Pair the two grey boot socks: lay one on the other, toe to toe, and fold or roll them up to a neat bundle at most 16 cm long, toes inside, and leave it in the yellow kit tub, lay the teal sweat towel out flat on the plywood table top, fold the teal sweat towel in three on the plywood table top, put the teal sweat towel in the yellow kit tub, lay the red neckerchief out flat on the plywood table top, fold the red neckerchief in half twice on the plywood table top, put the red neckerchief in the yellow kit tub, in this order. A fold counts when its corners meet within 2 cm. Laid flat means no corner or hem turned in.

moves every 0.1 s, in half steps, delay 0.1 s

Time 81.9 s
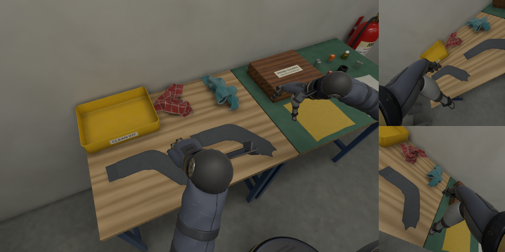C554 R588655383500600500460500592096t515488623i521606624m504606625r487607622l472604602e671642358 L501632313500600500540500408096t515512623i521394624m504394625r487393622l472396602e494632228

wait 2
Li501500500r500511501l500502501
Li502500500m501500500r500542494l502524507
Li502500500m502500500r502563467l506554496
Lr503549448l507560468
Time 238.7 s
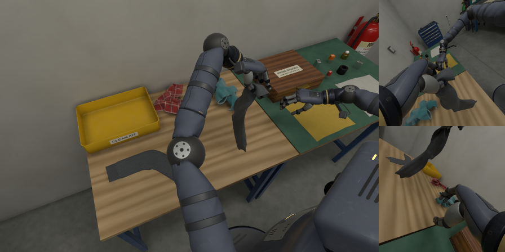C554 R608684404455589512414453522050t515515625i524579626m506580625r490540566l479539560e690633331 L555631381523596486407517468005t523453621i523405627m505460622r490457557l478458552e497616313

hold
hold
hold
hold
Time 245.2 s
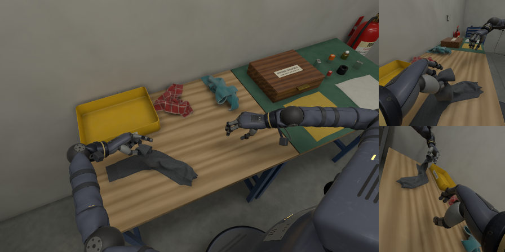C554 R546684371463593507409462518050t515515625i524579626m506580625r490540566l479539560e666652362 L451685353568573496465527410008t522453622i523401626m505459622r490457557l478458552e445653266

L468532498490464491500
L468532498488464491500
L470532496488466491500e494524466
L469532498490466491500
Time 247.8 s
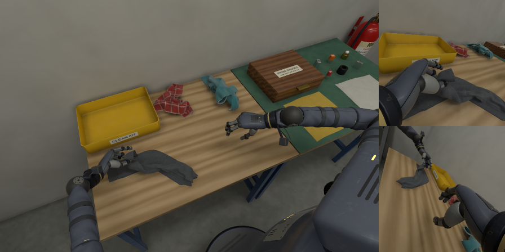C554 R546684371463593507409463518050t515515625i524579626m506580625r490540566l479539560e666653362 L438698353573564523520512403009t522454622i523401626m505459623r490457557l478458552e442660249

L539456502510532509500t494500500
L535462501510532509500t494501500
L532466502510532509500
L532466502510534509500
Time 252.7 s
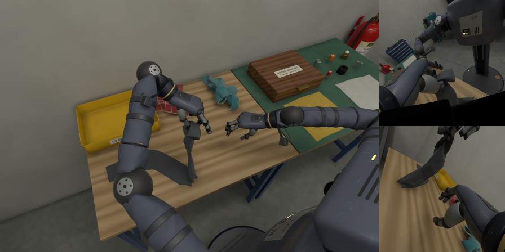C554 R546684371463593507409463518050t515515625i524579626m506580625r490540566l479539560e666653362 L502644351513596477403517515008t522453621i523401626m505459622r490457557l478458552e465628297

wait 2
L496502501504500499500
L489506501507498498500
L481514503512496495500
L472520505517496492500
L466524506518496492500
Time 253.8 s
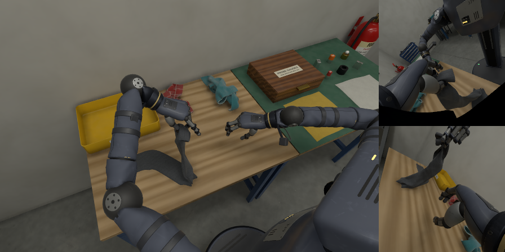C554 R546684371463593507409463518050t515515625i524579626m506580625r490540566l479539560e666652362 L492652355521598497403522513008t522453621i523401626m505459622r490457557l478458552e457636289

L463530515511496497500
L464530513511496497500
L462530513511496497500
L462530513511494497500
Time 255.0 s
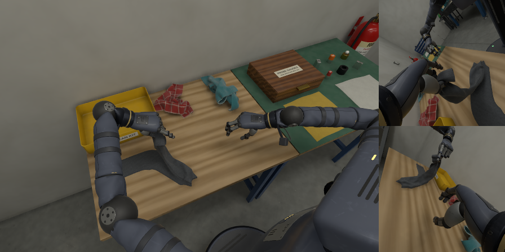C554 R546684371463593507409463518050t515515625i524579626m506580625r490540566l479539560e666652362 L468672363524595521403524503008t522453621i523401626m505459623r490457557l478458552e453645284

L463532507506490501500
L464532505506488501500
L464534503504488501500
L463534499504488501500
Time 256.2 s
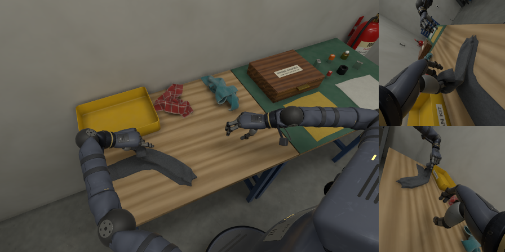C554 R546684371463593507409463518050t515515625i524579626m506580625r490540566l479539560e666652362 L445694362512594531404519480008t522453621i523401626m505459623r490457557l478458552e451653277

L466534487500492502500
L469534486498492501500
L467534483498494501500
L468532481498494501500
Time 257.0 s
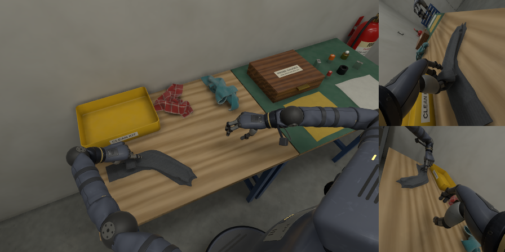C554 R546684371463593507409463518050t515515625i524579626m506580625r490540566l479539560e666652362 L431708356508595529406517470008t522453621i523401626m505458623r490457557l478458552e452656279

L491512496
L495506497
hold
hold
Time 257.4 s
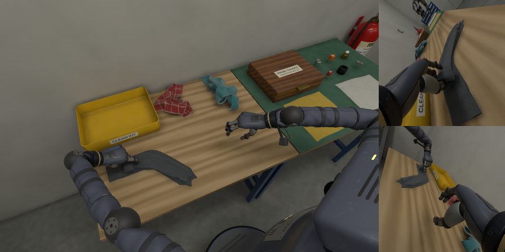C554 R546684371463593507409463518050t515515625i524579626m506580625r490540566l479539560e666652362 L429710354508595529407517468008t522453621i523401626m505458623r490457557l478458552e453656281

hold
L503500503
L507500506
L512504509
L514504510
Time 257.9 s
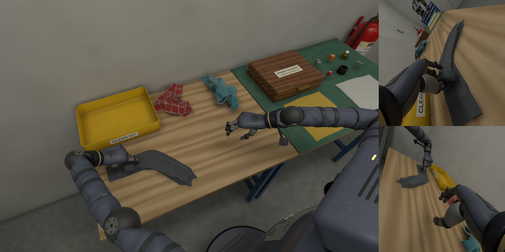C554 R546684371463593507409463518050t515515625i524579626m506580625r490540566l479539560e666652362 L430710355508595529407517468008t522453621i523401626m505458623r490457557l478458552e453656281

L513504507
L509502504
hold
hold
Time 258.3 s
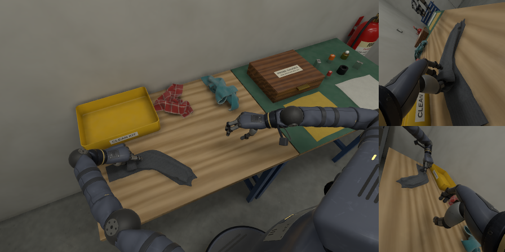C554 R546684371463593507409463518050t515515625i524579626m506580625r490540566l479539560e666652362 L432711357508595529407517469008t522453621i523401626m505458623r490457557l478458552e453657280

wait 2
L500500500t493505502i500501501m501495502r500501501l501501501
Lt493516503i500509501m501484503r500502504l501502502
Lt493528503i500515500m501468503r501503505l501502506
Lt493529503i500516499m500466503r500501506l500501504
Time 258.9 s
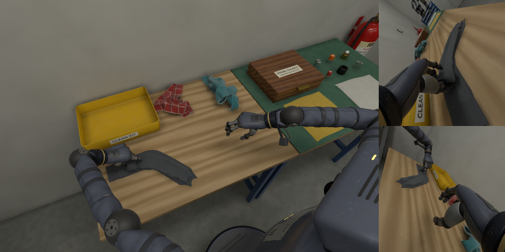C554 R546684371463593507409463518050t515515625i524579626m506580625r490540566l479539560e666652362 L432711357508595529407517468017t520461623i523408627m506450624r490459559l478460553e453657280

Lt497520500m500478499
Lt499509500m500491499r500499503l500500502
Lr500500502
Li500501499
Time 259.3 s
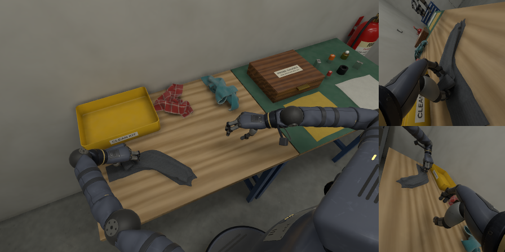C554 R546684371463593507409463518050t515515625i524579626m506580625r490540566l479539560e666652362 L432711357508595529407517468050t515486625i523420626m506421625r490459565l478461558e453657280

Ll501500501
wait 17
L498496500
L499490498e491490494
L498478493
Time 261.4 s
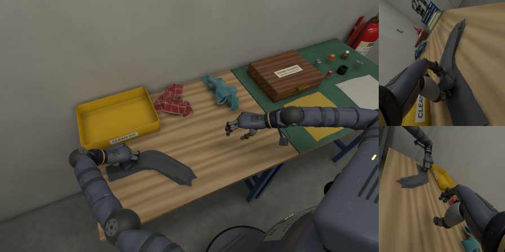C554 R546684371463593507409463518050t515515625i524579626m506580625r490540566l479539560e666653362 L432710357508595529407517469050t515486625i523421625m506421625r490460566l479461559e453657279

L492466490
L491456487
L492456483498498500500
L493460480497492497500
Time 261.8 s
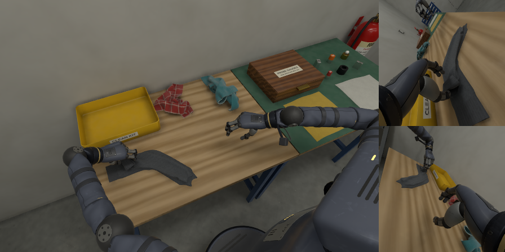C554 R546684371463593507409462518050t515515625i524579626m506580625r490540566l479539560e666653362 L431702354508596529407517468050t515486625i523421625m506421625r490460566l479461559e449654274

L493466471497484495500
L493472463495476495500
L494478457493470494500
L495480455492468492500
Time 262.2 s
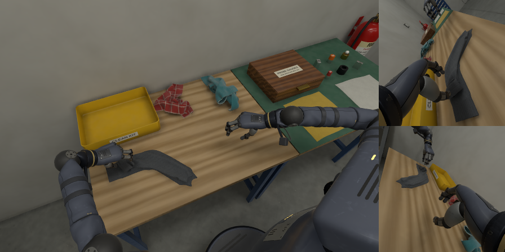C554 R546684371463593507409463518050t515515625i524579626m506580625r490540566l479539560e666653362 L429696347506596526414518452050t515486625i523421625m506421625r490460566l479461559e443654259

L497480454492468492500
L497480456492468492500
L495482455492466492500e488486425
L495480455492466492500e492482426
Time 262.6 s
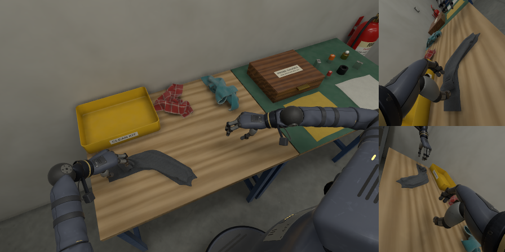C554 R546684371463593507409463518050t515515625i524579626m506580625r490540566l479539560e666653362 L428692337506598521430519432050t515486625i523421625m506421625r490460566l479461559e440653242

L495480453494468492500e495482429
L497482456494470492500
L494482457492470492500
L497486464493474494500
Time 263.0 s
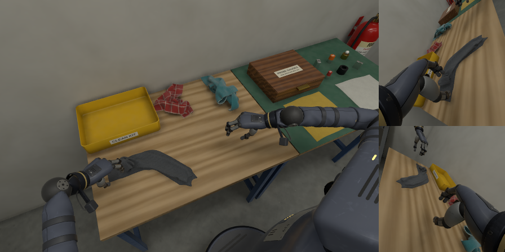C554 R546684371463593507409463518050t515515625i524579626m506580625r490540566l479539560e666652362 L427688327507598517449518416050t515486625i523421625m506421625r490460566l479461559e439649228

L498490475495482495500
L500494485497490497500
hold
hold
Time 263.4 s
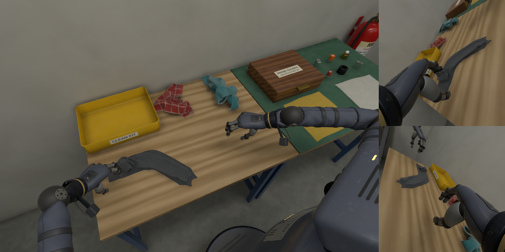C554 R546684371463593507409463518050t515515625i524579626m506580625r490540566l479539560e666652362 L427686324508598516457517411050t515486625i523421625m506421625r490460566l479461559e440647223

L498500500500500500500
hold
hold
L501502513500504500500t500499499
L503504528500510500500t500494499i500502500m500502500r500500499
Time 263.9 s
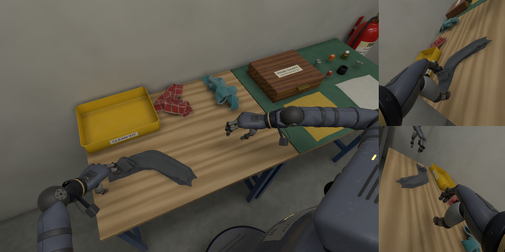C554 R546684371463593507409463518050t515515625i524579626m506580625r490540566l479539560e666652362 L427686324508598516457517411050t515486625i523421625m506421625r490460566l479461559e440648225

L504512549500518500500t500499500i501500500m500500501r500500501
L504520565500524500500i500501500m500501500
L506530574500528500500
L506536574500530502500
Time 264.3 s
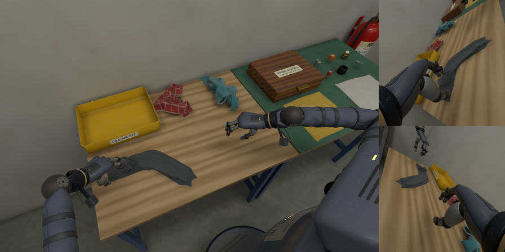C554 R546684371463593508409463518050t515515625i524579626m506580625r490540566l479539560e666652362 L428690335510598515445518419047t515484624i524422625m506422625r490460566l479461559e440652242

L506544567500530502500
R500500500500498500500 L504544559500528500500m500499500
L504536542502520500500
L504526526501512502500
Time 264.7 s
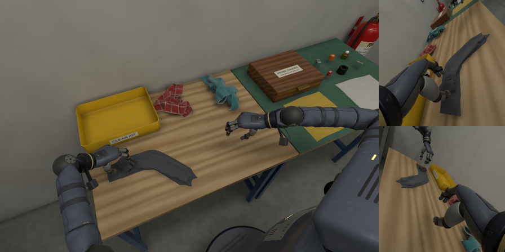C554 R546684371463593507409463518050t515515625i524579626m506580625r490540566l479539560e665652362 L429699349513598512429518432048t515484624i523422625m506422625r490460567l479461559e445654264

L499512510500506502500
L500502502
hold
hold
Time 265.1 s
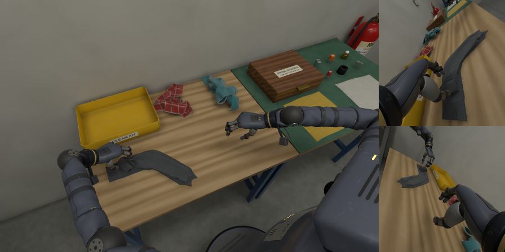C554 R546684371463593507409463517050t515515625i524579626m506580625r490540566l479539560e665652362 L429701351513598512426518435048t515484624i523422625m506421625r490460567l479461559e446654268

L500510500
L500522500
L500538500
L498548500
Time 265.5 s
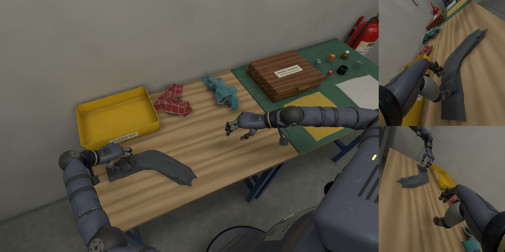C554 R546684371463593507409463517050t515515625i524579626m506580625r490540566l479539560e665652362 L429704351513598512426517435048t515484624i523422625m506421625r490460567l479461559e447656269

L500544500
L500528500
L500514500
L500504500
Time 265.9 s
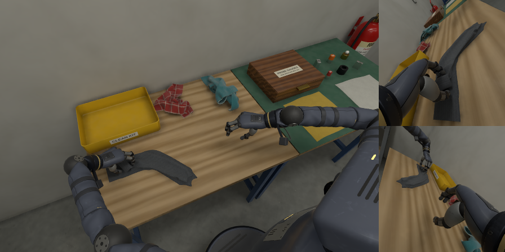C554 R546684371463593507409463518050t515515625i524579626m506580625r490540566l479539560e665652362 L429712351513598512426517435048t515484624i523422625m506421625r490460567l479461559e449659271

hold
Lt500496500i500504500m500504500
Lt500495500m500505500
Lt500495500i500504500m500505500
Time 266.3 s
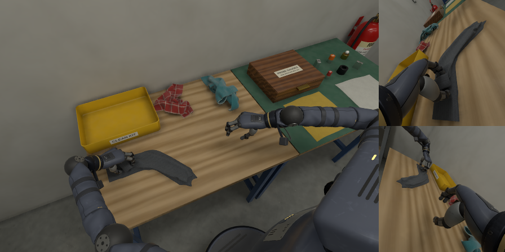C554 R546684371463593507409463518050t515515625i524579626m506580625r490540566l479539560e665652362 L429712351513598512426517435042t515482624i523425625m506424625r490460567l479461559e449659271

Lt500496500i500504500m500505500
Lt500496500i500504500m500505500
Lt500496500i500504500m500505500
L500500500t500496500i500504500m500505500
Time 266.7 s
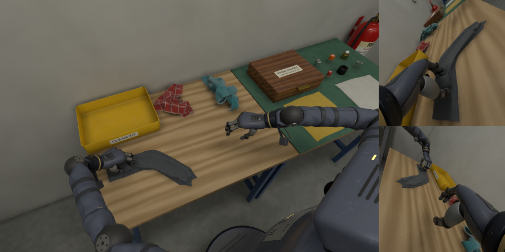C554 R546684371463593507409463518050t515515625i524579626m506580625r490540566l479539560e665652362 L429712351513598512426517435031t515477624i523430625m506431625r490460567l479461559e449659271

Lt500496500i500504500m500505500
Lt500495500i500504500m500505500
Lt500495500i500504500m500505500
Lt500495500i500504500m500505500
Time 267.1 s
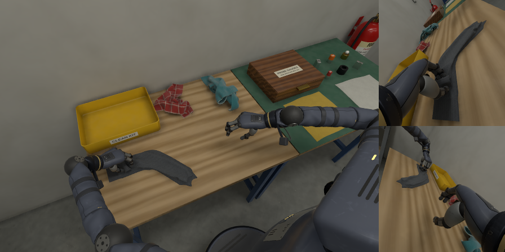C554 R546684371463593507409463518050t515515625i524579626m506580625r490540566l479539560e665652362 L429712351513598512426517435020t515471625i523435625m506437625r490460567l479461559e449659271

Lt500495500i500504500m500505500
Lt500495500i500504500m500505500
Lt500495500i500504500m500505500
Lt500495500i500504500m500505500
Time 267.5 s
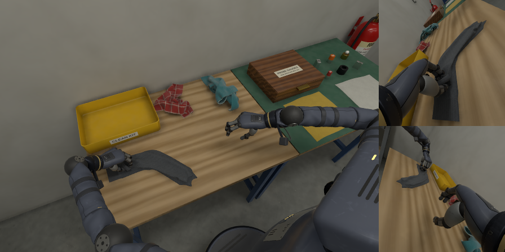C554 R546684371463593507409463518050t515515625i524579626m506580625r490540566l479539560e665652362 L429712351513598512426517435009t515465625i523440625m506443626r490460567l479461559e449659271

Lt500495500i500504500m500506500
Lt500495500i500504500m500506500
Lt500494499i500504500m500506499
Lt500492499i500505500m500507499
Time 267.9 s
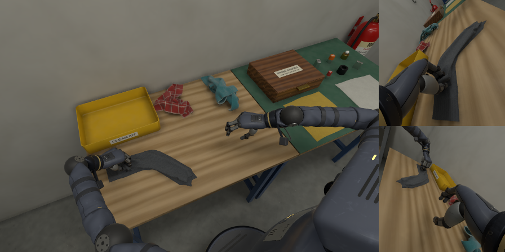C554 R546684371463593507409463518050t515515625i524579626m506580625r490540566l479539560e665652362 L429712351513598512426517435002t515463625i523444626m507447627r490460567l479461559e449659271

Lt500494500i500505500
Lt500496498i500506499m499503498
Lt499495498i500507499
Lt500490497i499503499m499507497r500500499
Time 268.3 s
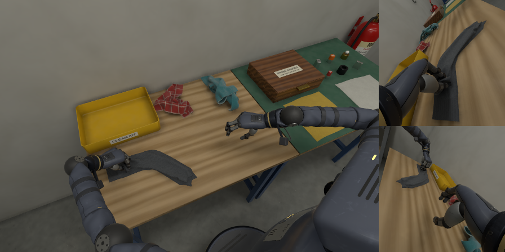C554 R546684371463593507409463518050t515515625i524579626m506580625r490540566l479539560e665652362 L429712351513598512426517435001t515464626i525448626m507448627r490460567l479461559e449659271

Lt501484495i498504498m499509496r500500498l500500499
Lt501478493i497506497m499512495r500500497l500500497
Lt501478493i498508497r500500497
Lr500500497l501500497
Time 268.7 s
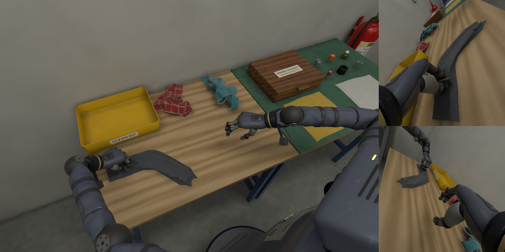C554 R546684371463593507409463518050t515515625i524579626m506580625r490540566l479539560e665652362 L429712351513598512426517435000t516463626i524448626m509449627r490460564l479461557e449659271

Lr500500497
Lr500500497l501499498
Lr500500497l500500498
Ll500500498
Lr500499497l500500498
Ll500499498
hold
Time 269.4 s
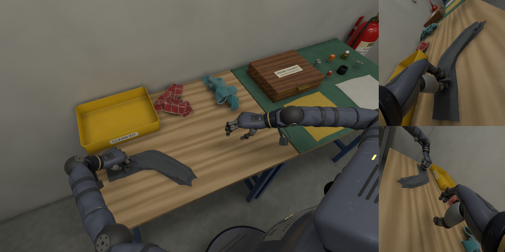C554 R546684371463593507409463518050t515515625i524579626m506580625r490540566l479539560e665652362 L429712351513598512426517435000t516463626i524448626m509449628r490459558l479460552e449659271

Lr499499499l500499499
Ll500499499
Lr500499499
Lr500499499
Lr500498499
hold
L500502500
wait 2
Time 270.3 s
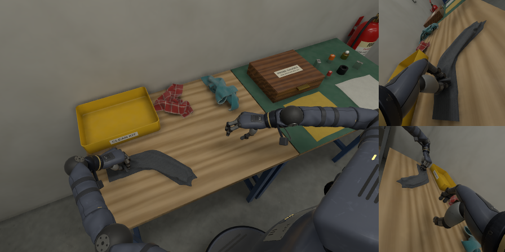C554 R546684371463593507409463518050t515515625i524579626m506580625r490540566l479539560e665652362 L429713351513598512426517435000t516463626i524448626m509449628r490457556l478458551e449659271

hold
hold
L500494502497496497500
L497486503495490497500e494486499
L497476505489482493500
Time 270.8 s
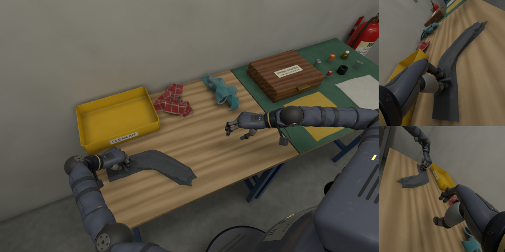C554 R546684371463593507409463518050t515515625i524579626m506580625r490540566l479539560e665652362 L429711351514599510428517432000t516463626i524448626m509449628r490457556l478458551e449658271

L495470505484476490500
L490470506483472487500
L488474505483470485500
L486478505486470484500
